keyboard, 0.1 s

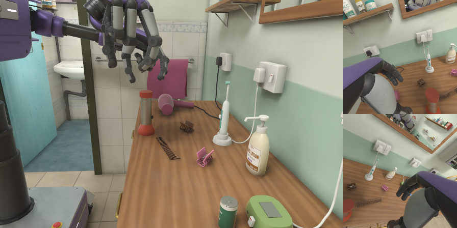R -119 66 640, -1 100 -1, 90 0 -44, 90, tips 26 22 218, 41 138 220, 11 138 219, -17 70 115, -37 68 104. L -99 153 920, 17 94 -28, -94 7 -34, 96, tips 26 -20 218, 41 -142 219, 11 -142 219, -17 -71 114, -37 -69 103. Camera 364, 1 33 94, 100 -3 0

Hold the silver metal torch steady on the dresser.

R> d3 f3 w19 e3 x2 thumb 0 -4 0 index 0 3 0 middle 0 2 0 L> a10 f11 s3 k2 q2 l1 z4
